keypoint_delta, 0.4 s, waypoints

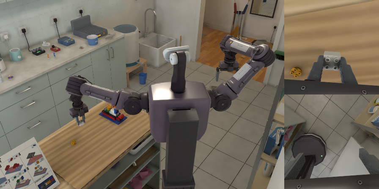R 524 934 1529, 0 100 0, 100 0 5, 110. L -429 1187 1421, -1 100 -1, 81 1 59, 30. Base. Camera 1270, -1 56 83, 100 2 0

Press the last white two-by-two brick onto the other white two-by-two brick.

R500500500501500500501501500 L617473578475500486528501517 B500500500
